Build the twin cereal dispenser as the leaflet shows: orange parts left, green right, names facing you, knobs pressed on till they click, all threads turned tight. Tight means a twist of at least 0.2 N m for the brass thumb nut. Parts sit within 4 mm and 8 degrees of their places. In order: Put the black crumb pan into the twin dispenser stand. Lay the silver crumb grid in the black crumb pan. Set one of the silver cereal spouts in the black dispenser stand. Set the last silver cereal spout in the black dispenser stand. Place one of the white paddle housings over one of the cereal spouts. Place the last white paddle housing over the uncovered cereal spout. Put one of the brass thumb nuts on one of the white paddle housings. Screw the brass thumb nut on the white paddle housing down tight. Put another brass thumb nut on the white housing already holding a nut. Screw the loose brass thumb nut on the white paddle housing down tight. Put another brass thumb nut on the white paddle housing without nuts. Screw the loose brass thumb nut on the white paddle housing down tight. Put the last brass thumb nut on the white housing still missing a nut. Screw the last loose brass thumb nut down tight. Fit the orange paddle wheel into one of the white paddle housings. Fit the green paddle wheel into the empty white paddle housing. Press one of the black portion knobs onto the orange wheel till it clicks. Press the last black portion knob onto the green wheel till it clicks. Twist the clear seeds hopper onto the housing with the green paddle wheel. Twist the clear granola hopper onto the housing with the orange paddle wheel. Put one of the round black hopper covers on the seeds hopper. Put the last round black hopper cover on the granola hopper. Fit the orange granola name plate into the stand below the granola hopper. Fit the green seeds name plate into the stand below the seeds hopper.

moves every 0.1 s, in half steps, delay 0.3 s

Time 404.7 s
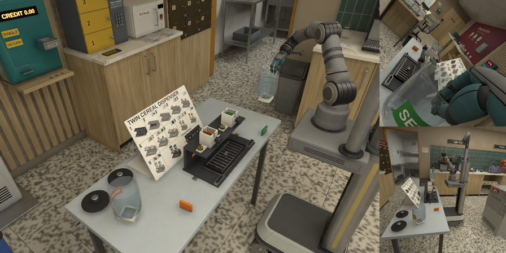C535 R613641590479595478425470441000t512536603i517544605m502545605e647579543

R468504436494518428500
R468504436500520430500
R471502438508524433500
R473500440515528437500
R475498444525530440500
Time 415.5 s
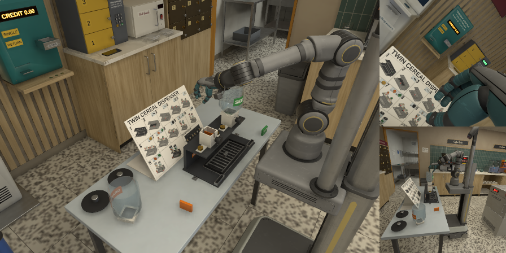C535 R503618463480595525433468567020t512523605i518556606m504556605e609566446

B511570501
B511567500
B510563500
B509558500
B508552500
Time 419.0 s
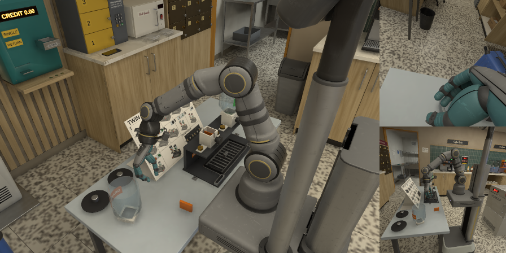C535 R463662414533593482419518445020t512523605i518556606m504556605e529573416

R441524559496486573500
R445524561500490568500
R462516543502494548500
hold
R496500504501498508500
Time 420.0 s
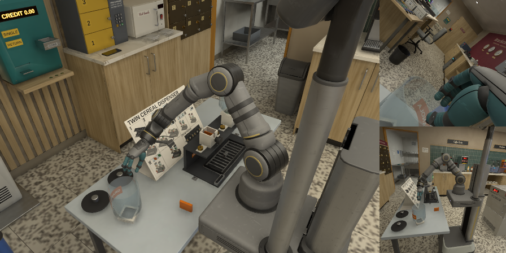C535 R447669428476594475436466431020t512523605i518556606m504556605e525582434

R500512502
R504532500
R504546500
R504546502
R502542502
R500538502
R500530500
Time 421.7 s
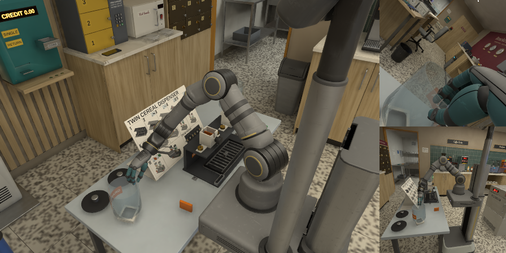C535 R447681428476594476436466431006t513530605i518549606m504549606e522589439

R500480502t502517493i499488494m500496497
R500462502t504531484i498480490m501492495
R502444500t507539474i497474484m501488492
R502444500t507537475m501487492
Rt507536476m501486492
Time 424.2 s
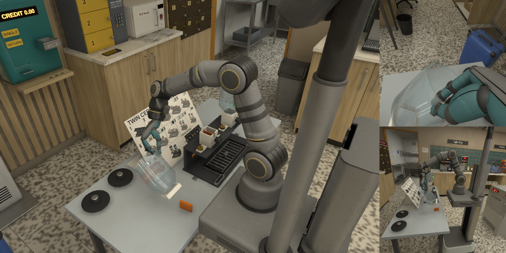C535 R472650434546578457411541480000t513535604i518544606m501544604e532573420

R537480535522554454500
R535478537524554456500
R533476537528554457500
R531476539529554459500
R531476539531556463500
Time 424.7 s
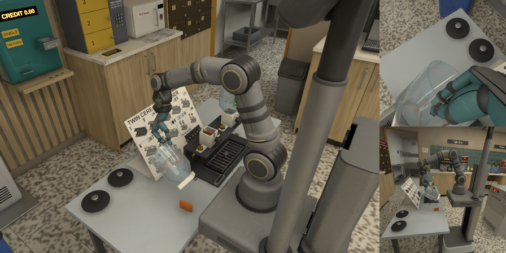C535 R481646441553566447433571522000t513535604i518544606m501543604e533571417

R532474541533556467500
R532472543536556471500t505536476i498473483
R532470543538556473500
R530468546540558476500
R530466544542558478500
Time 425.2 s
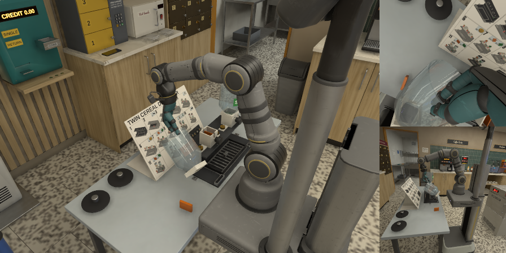C535 R488640450546566440473575561000t513535604i517544606m501544604e534571415

R528466546544556480500
R530466544544556480500
R528464544547556482500
R530460544547554486500
R530456544549554488500
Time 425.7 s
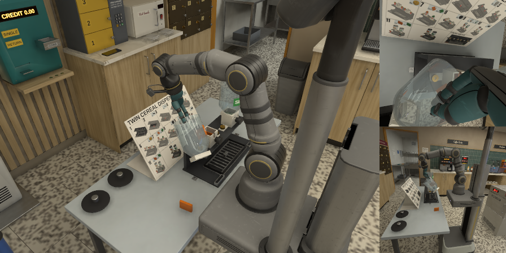C535 R494633460532578446518551584000t512534604i517543605m501544604e536570413

R532452541549552492500
R533448539552552496500
R533446537554550497500t505537475m503488493
R533446537556550497500
R531448539556548497500
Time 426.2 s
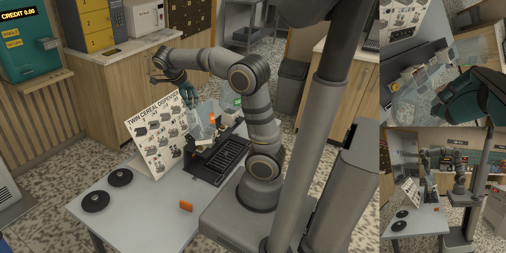C535 R501624470520593468558515580000t512534604i517543605m501544604e537569411

R529454538554548497500t505536476i498474484m501489494
R529464538552546498500
R525498530544540498500
R514544521530526497500t511533478i498479486
R507576509514512499500t516526483i499487491m496485492
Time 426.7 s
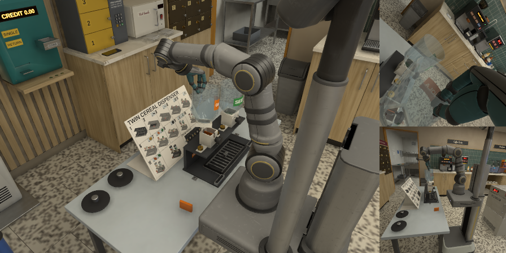C535 R508613480515599503584485552000t506537602i517539604m508547606e539568410

R502580504t517522486i499490493
R502560502502500500500
hold
R500510500500500500500t520525485i499487491
hold
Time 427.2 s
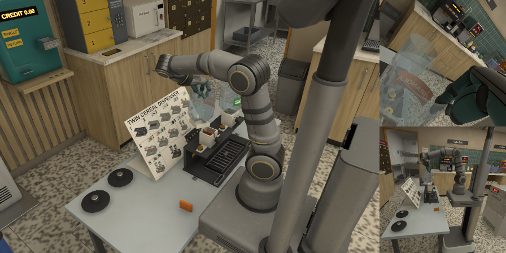C535 R510626483517597515589478539000t496545597i516531600m503547605e536569411

hold
hold
hold
hold
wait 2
R502498500502498500500
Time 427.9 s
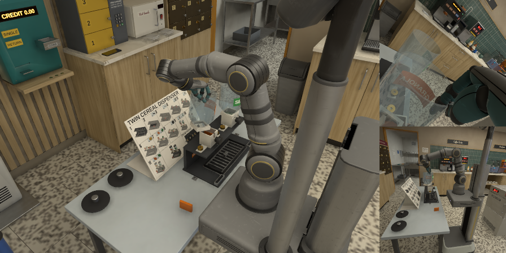C535 R510627483517597515589478539000t496545597i516530600m503546605e536569411

R504498498502496500500
R508498495502492500500
R512498495504488502500
R517498492504484502500
R521498490506480501500
R523500490506478499500
R525500490506478501500
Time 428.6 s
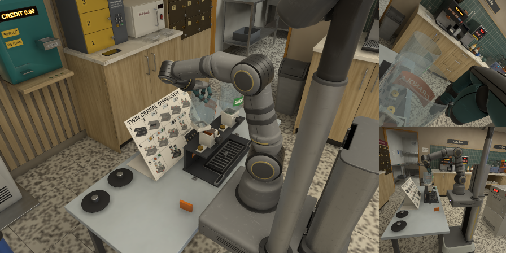C535 R512627482516597518587478545000t496545597i516530600m503546605e541568409

R525502490506478501500
R527502490506476501500
R527502492506476499500
R527504492506476499500
R526506494506478501500
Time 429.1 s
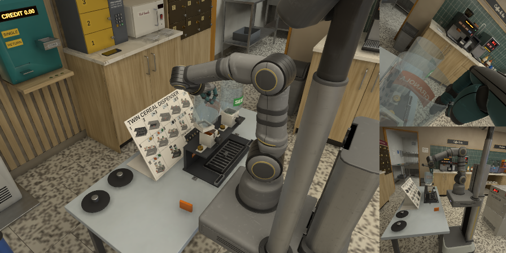C535 R518628479511596525577476558000t496545597i516530600m503546605e553566404

R524506494506480501500
R522506494506482501500
R518504494504484500500
R514504497504488500500
R508502499502492500500
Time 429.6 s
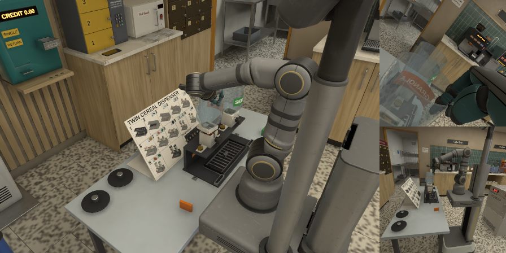C535 R523629477505595531566473570000t495545597i516530600m503546605e565567399

hold
hold
hold
R500502502
R502506502
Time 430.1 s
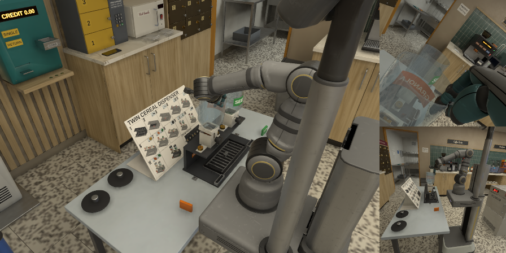C535 R525630477503594533562472573000t495545597i516530600m503546605e570568398

R502510502
R500510502
R494506501
R490504501
R484506499502500496500
R482508498501500490500
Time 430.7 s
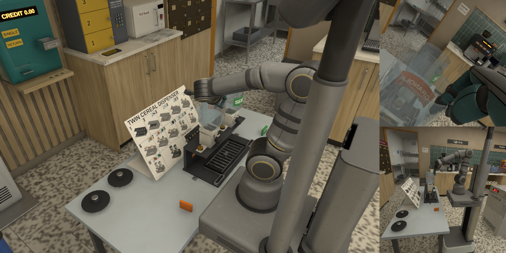C535 R525632477504594533562472573000t495545597i516530600m503546605e569567398

R484510497503500488500
R488510499501500490500
R490512501501500492500
R492512501501500494500
R494508501
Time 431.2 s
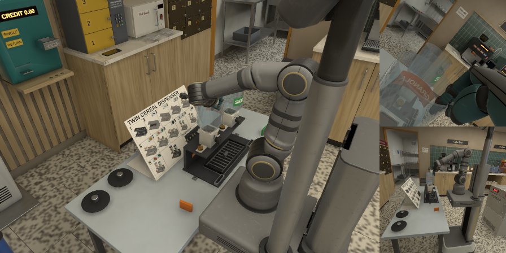C535 R522633476509594534560468573000t495545597i516530600m503546605e564566400

hold
hold
hold
Rt520522488i499492494m501488493
Rt516506499i501507502m501499498
Rt513483506i502524505m500510500
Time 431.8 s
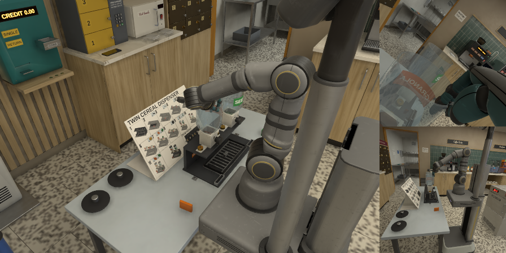C535 R521635476512593534559465573000t495545597i516530600m503546605e561566401

Rt513473507i502531506m500512500
Rt513469506i500525503m500514500
Rt513475502m500514500
Rt509489501m501508500
Rt504499500i500502500m500502500
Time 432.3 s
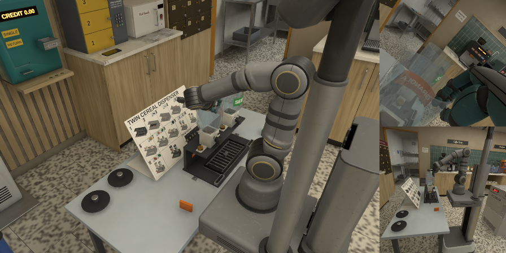C535 R521635476512593534559465573016t504527603i518555605m503556605e561566401

R500488502t500505500m500498500
R500468502t498505500
R500448502
R500440502m500499500
R500450502
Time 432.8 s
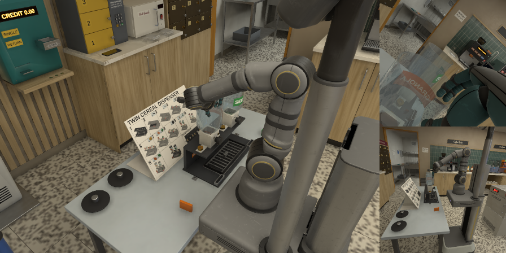C535 R521634476512593534559465573037t514514604i518563605m504564605e562566400

R498472502
hold
R498498502500500498500
hold
hold
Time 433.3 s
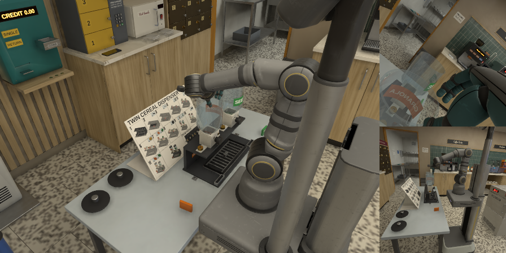C535 R521624476512593534559466573034t513516604i518563605m504563605e565567399

B496500500
B484501500
R502500500 B468502500
B454503501
B447503501
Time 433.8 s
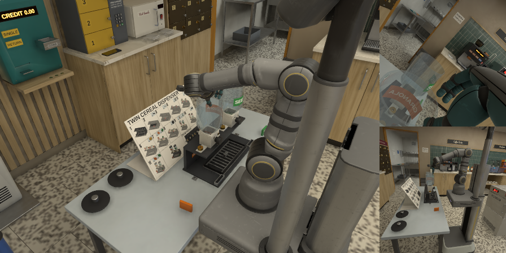C535 R522624476513593534559465573034t513516604i518563605m504563605e567567398

B447503501
B453502501
B465501501
B482501500
hold
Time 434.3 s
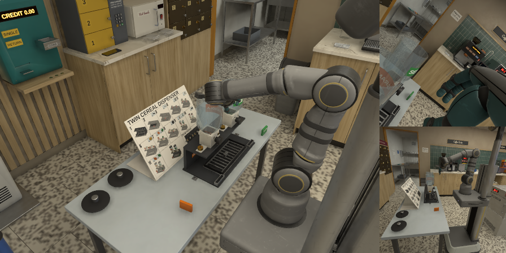C535 R541624460512593535559465573034t513516604i518563605m504563605e586567382

hold
hold
hold
hold
hold
